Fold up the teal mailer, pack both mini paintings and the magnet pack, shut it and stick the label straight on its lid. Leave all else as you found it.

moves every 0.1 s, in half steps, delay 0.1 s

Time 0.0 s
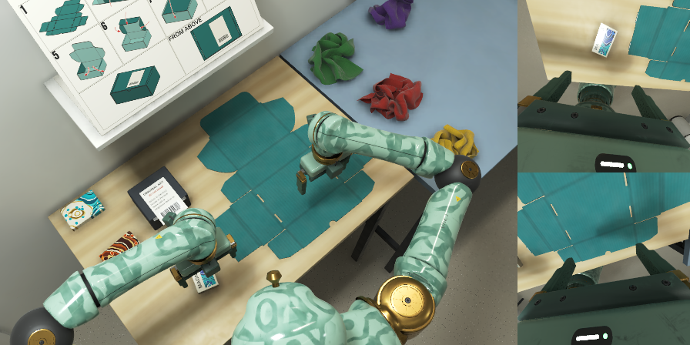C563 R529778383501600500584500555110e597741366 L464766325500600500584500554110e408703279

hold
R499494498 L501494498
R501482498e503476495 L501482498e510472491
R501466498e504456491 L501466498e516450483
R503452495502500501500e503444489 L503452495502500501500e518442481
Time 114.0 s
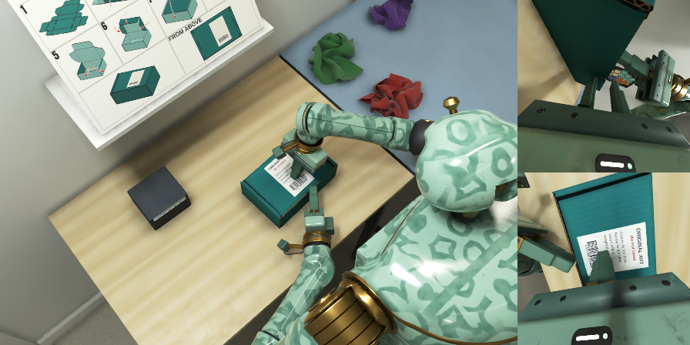C563 R514795392481597482429499570000e593767405 L525796385501513599488402513024e489775269

R512446507499500498532 L494460431500500500527
R510434530e497462540 L488444425
R515440548500500500540 L482436432502498499527
R516444558498500501528 L479432439
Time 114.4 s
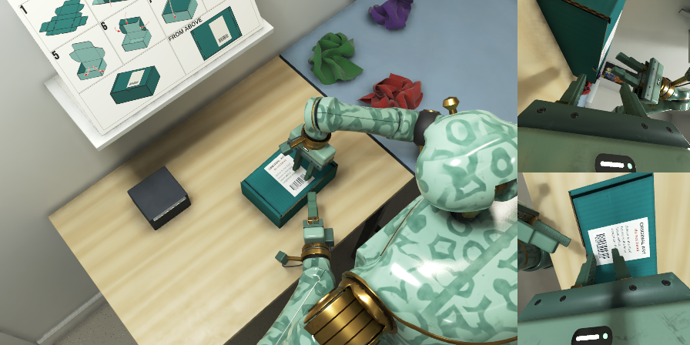C563 R518787393482597482429500570034e594762411 L524788374501513599488402513063e484769259

R518444557498500501536 L481436445
R518442557 L488458464
R517446553
R510468535
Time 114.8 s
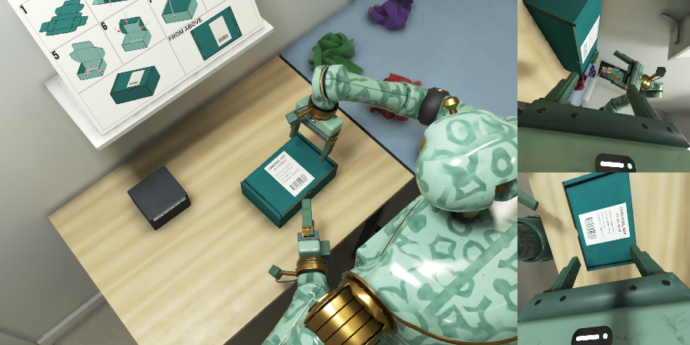C563 R522773407482597481429500570090e598751423 L520776362500513599487402512090e478759250

R504490514
hold
hold
hold
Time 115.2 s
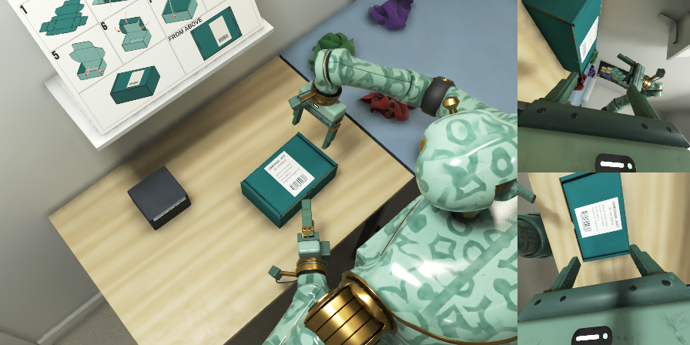C563 R523771410482597481429500570090e599749423 L520776363500512599487402512090e478759250

hold
hold
hold
L500498500
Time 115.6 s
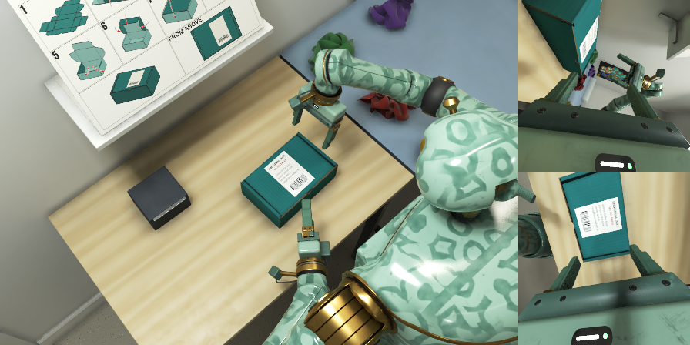C563 R523771410482597481429500570090e599749423 L520776363500512599487402512090e478759250

hold
hold
hold
hold
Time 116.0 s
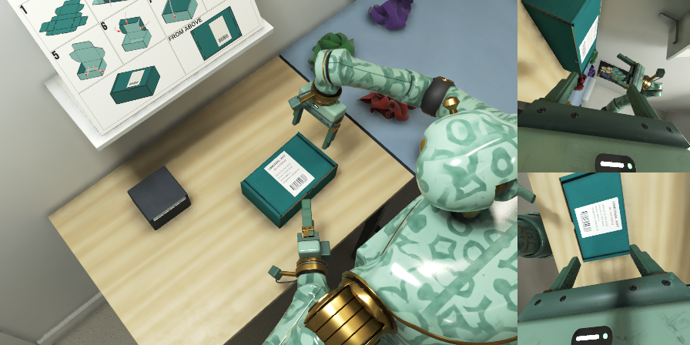C563 R523771410482597481429500570090e599749423 L520776363500512599487402512090e478759250

done
